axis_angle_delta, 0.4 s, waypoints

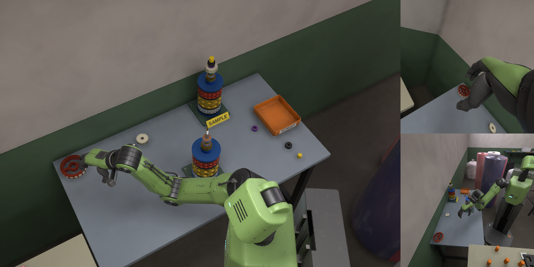R 575 -272 347, 24 -2 -97, 86 -45 22, 67, tips 15 5 125, 23 88 125, 6 87 126, -10 40 66. Base. Camera 203 430 1590, 1 -58 -81, -100 -5 2

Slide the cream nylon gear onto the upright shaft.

position: -1.5 -11.7 -9.2; rotation: 0.06 0.49 -0.87 24.0; gripper: 6.8; thumb: 0.0 0.0 0.0; index: 0.0 0.0 0.0; middle: 0.0 0.0 0.0; ring: 0.0 0.0 0.0
